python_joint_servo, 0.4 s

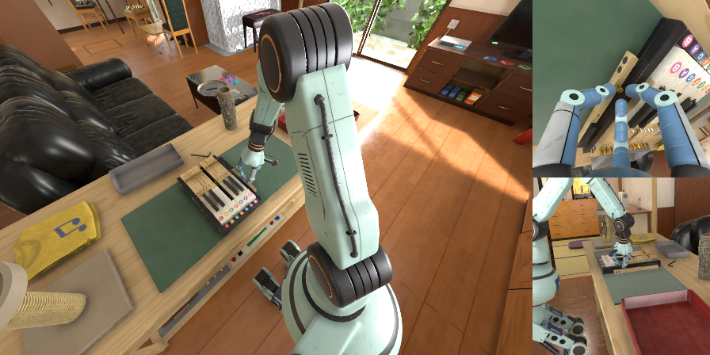R joints 23 25 113 33 46 -139, 389 -86 60, 0 35 -94, 0 94 35, 16, tips 0 -18 147, 13 8 146, -13 8 147. Torso joints 195. Base. Camera 28 159 673, 41 -40 -82, -70 -71 0
arm.servo_j([0.397, 0.433, 1.972, 0.577, 0.802, -2.424])
arm.gripper.move(0.016)
arm.move_thumb(0.000, -0.018, 0.147)
arm.move_index(0.013, 0.008, 0.146)
arm.move_middle(-0.013, 0.008, 0.147)
torso.move(0.195)
base.move(0.000, 0.000, 0.000)

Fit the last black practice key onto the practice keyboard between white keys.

arm.servo_j([0.395, 0.466, 1.970, 0.595, 0.773, -2.447])
arm.move_index(0.013, 0.008, 0.147)
arm.move_middle(-0.013, 0.007, 0.147)
